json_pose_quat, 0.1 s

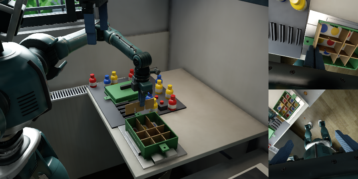R 351 -25 1410, 0 0 -100, 0 -100 0, 110. L 432 298 992, -1 1 -100, 53 -85 -1, 2. Base. Camera 529 -637 1597, -12 86 -49, 99 13 -1
{"right": {"position": [0.351, -0.025, 1.410], "rotation": [0.000, 1.000, 0.000, 0.000], "gripper": 0.110}, "left": {"position": [0.432, 0.298, 0.992], "rotation": [0.004, -0.961, -0.276, 0.003], "gripper": 0.002}, "base": [0.000, 0.000, 0.000]}

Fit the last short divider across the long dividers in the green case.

{"left": {"position": [0.453, 0.265, 0.986], "rotation": [0.000, -0.962, -0.273, 0.001], "gripper": 0.000}}
